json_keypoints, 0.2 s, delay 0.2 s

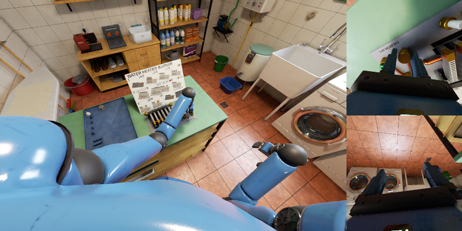R 389 -410 996, 37 -23 -90, 53 85 1, 94. L 586 40 911, 0 0 -100, -1 100 0, 36. Base. Camera 100 16 1607, 55 13 -82, 23 -97 0
{"right": {"points": [345.4, -382.7, 1104.5, 358.9, -457.9, 995.8, 419.8, -361.6, 996.4]}, "left": {"points": [585.8, 39.6, 1031.4, 585.5, 68.1, 911.5, 585.9, 12.1, 911.3]}, "base": [0.0, 0.0, 0.000]}

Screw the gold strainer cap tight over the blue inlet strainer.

{"right": {"points": [345.5, -382.5, 1104.5, 359.0, -457.8, 995.8, 419.9, -361.4, 996.4]}, "left": {"points": [586.5, 40.1, 1031.9, 565.2, 59.2, 912.1, 606.8, 21.7, 911.8]}, "base": [0.1, 0.0, 0.000]}
